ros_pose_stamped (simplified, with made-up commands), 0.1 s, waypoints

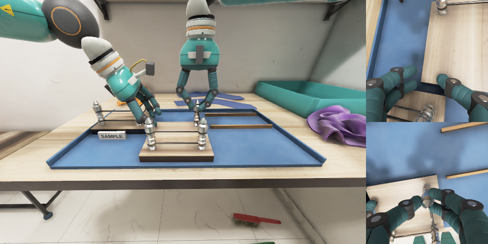R 507 -43 92, 0 -1 -100, -13 -99 1, 8, tips 0 -15 145, 12 10 146, -12 10 146. L 515 80 51, 25 -43 -87, -97 -7 -25, 28, tips 0 23 145, 12 -22 147, -12 -22 147. Base. Head -1 28. Camera 192 -1 203, 89 -1 -46, -1 -100 0
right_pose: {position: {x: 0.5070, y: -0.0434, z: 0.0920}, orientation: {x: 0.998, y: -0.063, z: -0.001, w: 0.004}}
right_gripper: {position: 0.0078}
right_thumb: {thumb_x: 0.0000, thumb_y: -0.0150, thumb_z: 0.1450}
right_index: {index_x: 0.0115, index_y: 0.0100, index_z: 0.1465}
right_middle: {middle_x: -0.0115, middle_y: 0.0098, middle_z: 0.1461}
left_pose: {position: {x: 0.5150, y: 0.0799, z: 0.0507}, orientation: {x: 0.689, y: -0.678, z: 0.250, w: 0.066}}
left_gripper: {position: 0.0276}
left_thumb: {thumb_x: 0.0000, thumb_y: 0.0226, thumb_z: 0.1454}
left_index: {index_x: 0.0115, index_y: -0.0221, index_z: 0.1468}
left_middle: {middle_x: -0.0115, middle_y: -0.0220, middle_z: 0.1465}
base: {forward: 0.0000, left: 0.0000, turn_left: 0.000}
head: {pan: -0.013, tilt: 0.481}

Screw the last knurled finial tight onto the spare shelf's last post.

right_pose: {position: {x: 0.5085, y: -0.0429, z: 0.0920}, orientation: {x: 0.953, y: -0.302, z: 0.000, w: 0.003}}
right_gripper: {position: 0.0000}
right_thumb: {thumb_x: 0.0000, thumb_y: -0.0019, thumb_z: 0.1397}
right_index: {index_x: 0.0115, index_y: -0.0018, index_z: 0.1417}
right_middle: {middle_x: -0.0115, middle_y: -0.0005, middle_z: 0.1418}
left_pose: {position: {x: 0.5151, y: 0.0804, z: 0.0472}, orientation: {x: 0.690, y: -0.676, z: 0.250, w: 0.063}}
left_gripper: {position: 0.0325}
left_thumb: {thumb_x: 0.0000, thumb_y: 0.0260, thumb_z: 0.1471}
left_index: {index_x: 0.0115, index_y: -0.0220, index_z: 0.1469}
left_middle: {middle_x: -0.0115, middle_y: -0.0226, middle_z: 0.1465}
base: {forward: 0.0004, left: 0.0001, turn_left: 0.000}
head: {pan: -0.012, tilt: 0.479}
